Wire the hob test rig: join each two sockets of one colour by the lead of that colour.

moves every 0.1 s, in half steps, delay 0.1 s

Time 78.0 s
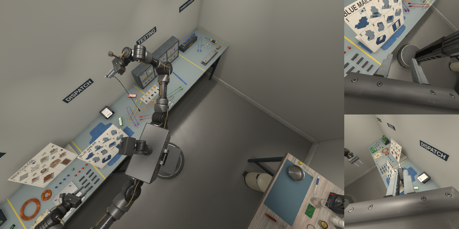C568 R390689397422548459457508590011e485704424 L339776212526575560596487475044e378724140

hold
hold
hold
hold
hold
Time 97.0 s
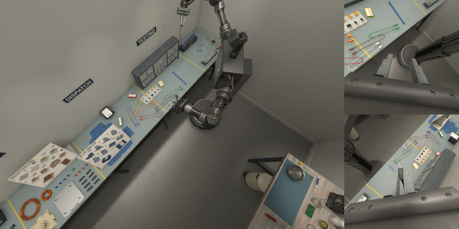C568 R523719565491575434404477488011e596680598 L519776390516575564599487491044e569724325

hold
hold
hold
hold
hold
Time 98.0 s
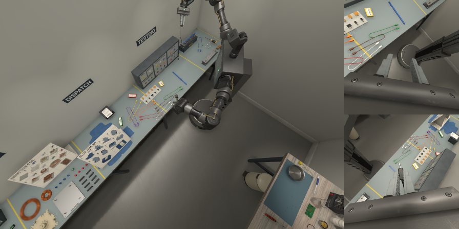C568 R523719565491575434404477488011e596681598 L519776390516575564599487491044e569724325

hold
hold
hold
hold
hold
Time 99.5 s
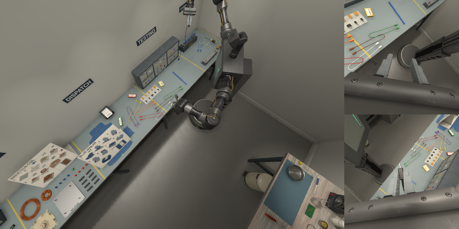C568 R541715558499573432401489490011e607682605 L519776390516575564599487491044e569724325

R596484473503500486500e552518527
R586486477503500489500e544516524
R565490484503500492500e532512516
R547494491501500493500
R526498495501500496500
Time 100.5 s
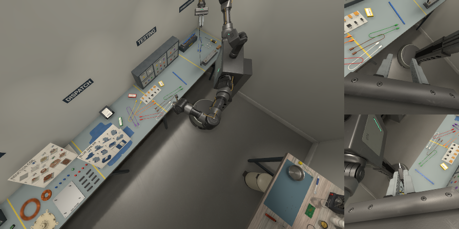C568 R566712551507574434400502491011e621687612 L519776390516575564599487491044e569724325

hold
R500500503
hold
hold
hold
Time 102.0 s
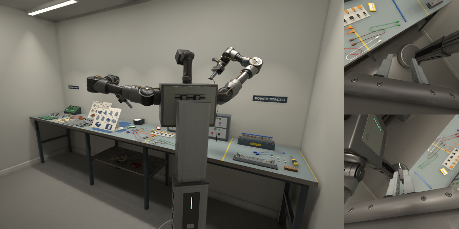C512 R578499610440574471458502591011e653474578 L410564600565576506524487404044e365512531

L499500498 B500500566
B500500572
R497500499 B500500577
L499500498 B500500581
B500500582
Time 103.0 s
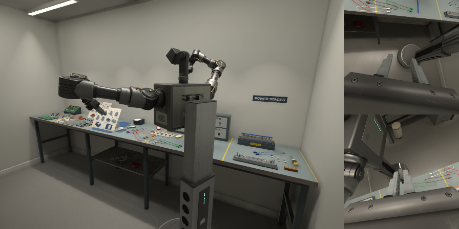C512 R517499623464574443416502555011e598474635 L380564526552575540571487431044e378512444

B500500576
B500500572
B500500567
B500500560
R503500501 B500500552
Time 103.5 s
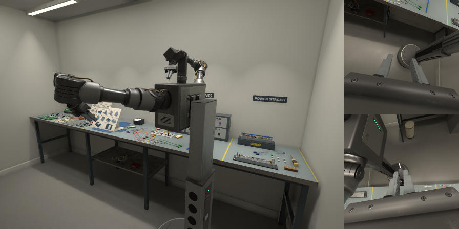C512 R487499616481574436405502530011e561474651 L381564486540575552587487453044e402512407

B500500545
B500500538
B500500529
R504500502 L499500503 B500500518
L500500504 B500500509
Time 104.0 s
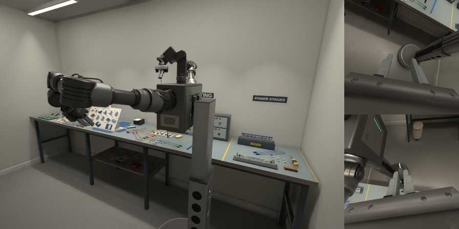C512 R471499609491574434401502515011e539474655 L387564464531575558594487467044e419512389

B506500502
L502498503 B518500499
B534500499
L487504506 B547500499
B556500499
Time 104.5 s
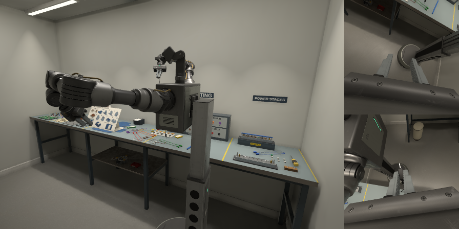C512 R466499610491575434401501514011e531474658 L383563464529576559594488468044e415512390

B557500499
B555500500
B545500500
B532500500
B516500499
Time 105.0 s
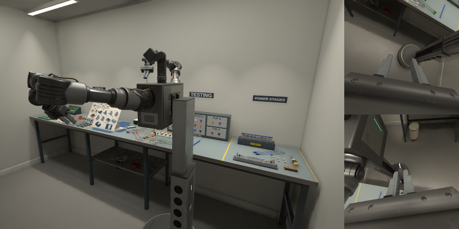C512 R436500623493574433401502514011e506474668 L354565477531575558594486468044e389512402

B503500497
B499500491
B499500483
B500500475
R495502508 B500500467
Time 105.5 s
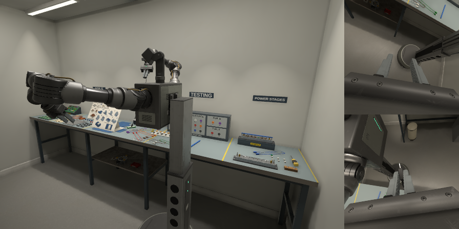C512 R438499624490575434401501516011e506474670 L351564480531575558593487466044e382512406

L495502508 B500500460
B500500453
B500500447
R508498498 B500500441
B500500435
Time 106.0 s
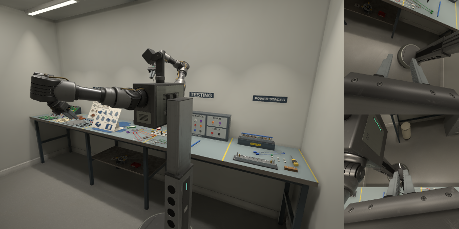C512 R452499632481574436405502531011e527474665 L345564503540575552587487452044e365512423

L499500503 B500500430
B500500427
B500500422
R502500499500502500500 B500500418
B500500415
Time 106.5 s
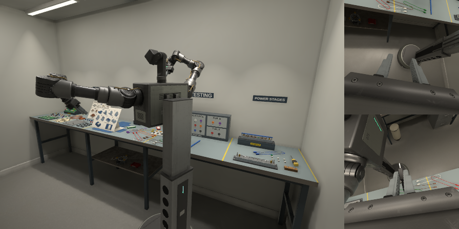C512 R481499638465574443416502554011e562474651 L344564540552575540572487432044e343512458

B500500414
R504500500 B500500415
L500500500 B500500413
B500500413
B500500413
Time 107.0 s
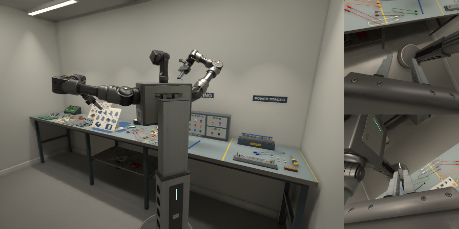C512 R516499635449574457437502578011e597475623 L356564584562575522547487413044e330512506

B500500417
B500500418
B500500423
B500500425
R497498499 B500500431
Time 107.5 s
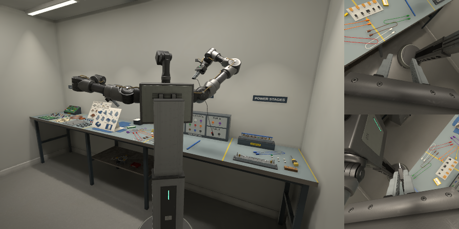C512 R548499622438574475464502593011e621475585 L380564622566575503519487403044e331512555

B500500436
B500500441
B500500448
L497500499 B500500453
B500500460
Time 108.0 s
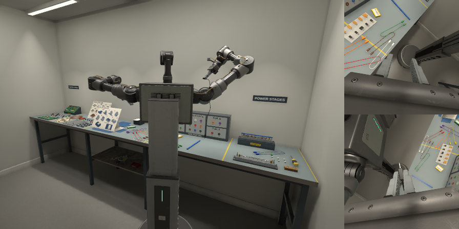C512 R568499606434574489486502599011e631475554 L404564644564575488496487401044e342512590

R498500501500498500500 L497500499 B500500468
B500500476
L497500499 B500500483
R496500500 L496500498 B500500491
hold
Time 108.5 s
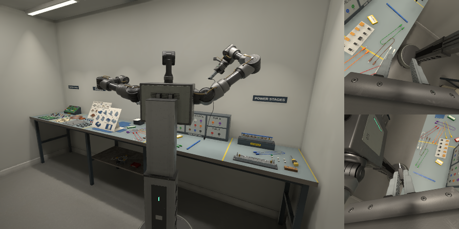C512 R576499597433574496496502600011e633474538 L418564652563575481485487402044e350512606

hold
hold
hold
hold
hold
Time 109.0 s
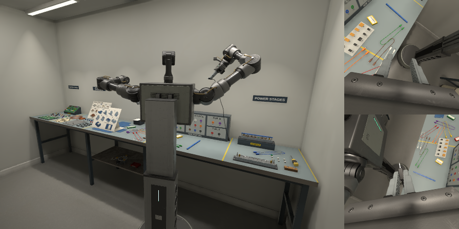C512 R576499596433574496497502600011e633474538 L418564653563575480485487402044e350512607

hold
hold
hold
hold
hold
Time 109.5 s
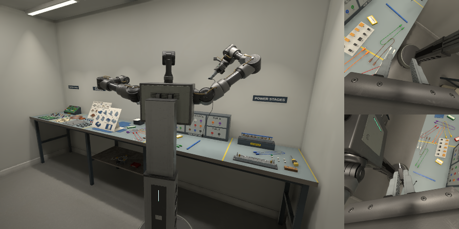C512 R576499596433574496496502600011e633474538 L418564652563575480485487402044e350512607

hold
hold
hold
hold
hold
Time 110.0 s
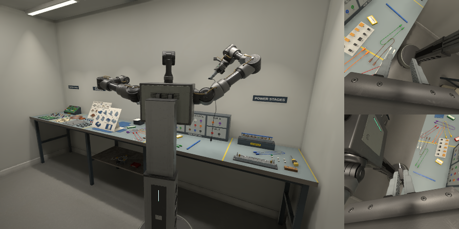C512 R576499596433574496496502600011e633475538 L418564652563575480485487402044e350512607

hold
hold
hold
hold
R508502502499506503500
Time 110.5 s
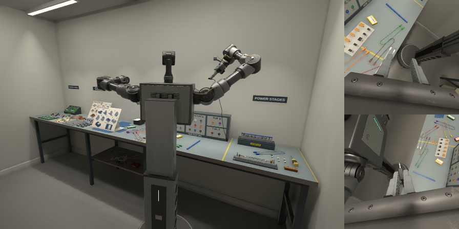C512 R576499596433574496496502600011e633474538 L418564652563575480485487402044e350512607

R519502505499514505500e514516485
R533506508496522509500e521526473
R540506508495530510500e525536468
R539510502490536511500
R528512497488536507500
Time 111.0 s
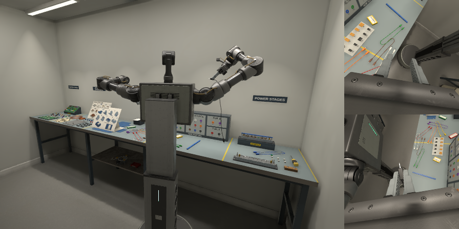C512 R581500598429571504510504599011e637479534 L418564653563575480485487402044e350512607

R520514495488538503500
R516512500488538500500
R528510511490538503500
R545510524494540506500
R560510534498540508500
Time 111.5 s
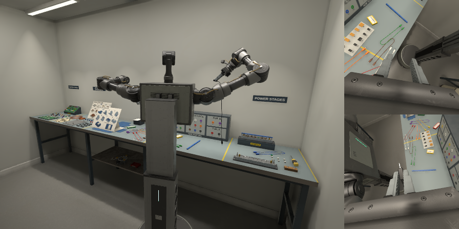C512 R588503598431569520541515590011e643490528 L418564652563575480485487402044e350512607

R567510537501542509500
R567510537502542508500
R564510536501542506500
R564510536499542505500
R562514537498542504500
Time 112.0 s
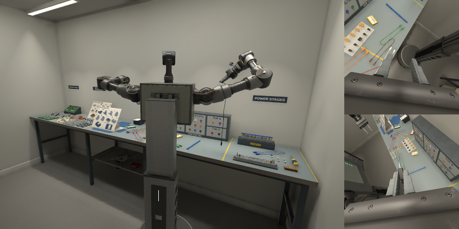C512 R604506607437564544569519570011e646498524 L418564652563575480485487402044e350512607

R562520540496542500500
R562526540495542499500
R558530535493542500500
R555536532490542499500
R547542528489540497500
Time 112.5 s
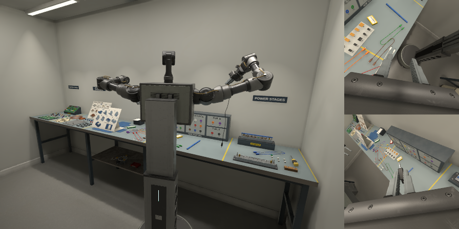C512 R619511617455566561588523541011e647502523 L418564653563575480485487402044e350512607

R539546526488538496500
R527546518491530496500e500500500
R520538514491524496500
R514526508493516497500
R510518505495512499500
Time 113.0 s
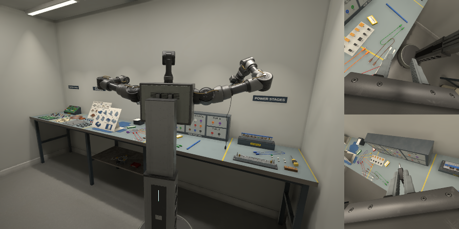C512 R628522622475572565597523512011e648502524 L418564653563575480485487402044e350512607

R507516503497510499500
R507516503497510499500
R507518503497510499500
R505518504497510499500
R502520503496510498500
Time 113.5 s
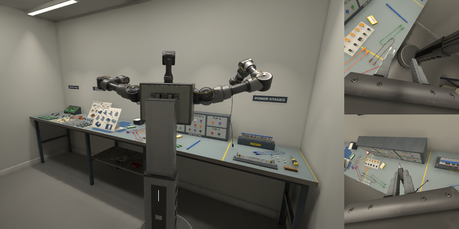C512 R630526623482574564598522502011e648503525 L418564652563575480485487402044e350512607

R501520502496510498500
R501522502495510499500
R501528502495512499500
R501542506493518497500
R497558511491524496500
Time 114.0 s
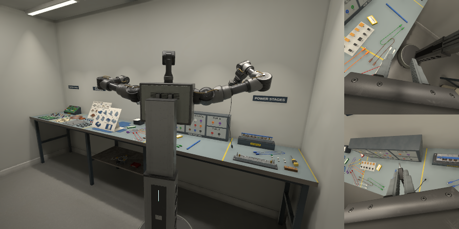C512 R630532624489577563598520492011e648503526 L418564652563575480485487402044e350512607

R483576522488528491500
R468588536485530486500e484458570
R451586551487522482500
R438578561491514485500
R431574567494506487500
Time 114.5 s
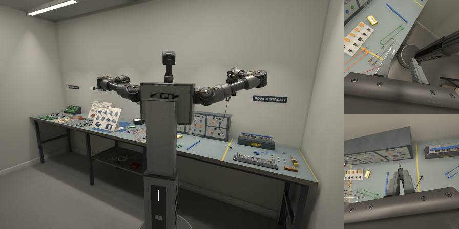C512 R625550631509583555595510469011e645497539 L418564652563576481485487402044e350512607

R431572567499500491500
R433576564501496495500e463500604
R434576561503494498500e466518595
R433582559504492500500
R434584556504492500500
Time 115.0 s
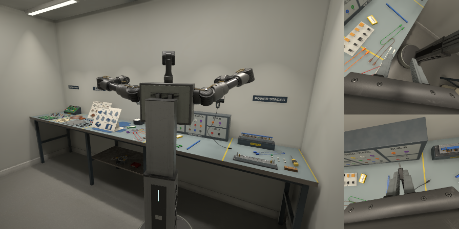C512 R608569647516583553595502468011e636494567 L418564653563576480485487402044e350512607

R433588552505494501500
R436590548505496501500
R438594544505498501500e469578572
R440596541504500502500e466580567
R443600537e457580568
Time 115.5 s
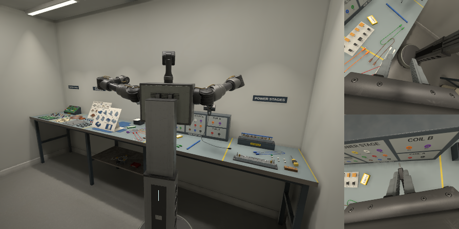C512 R592592660514581557596503472011e627507588 L418564653563575480485487402044e350512607

R446598538501504502500e453580561
R445600536497506499500e444588562
R445598536495510499500e436596557
R448598534492512498500e432598550
R452598533492514498500e432608539
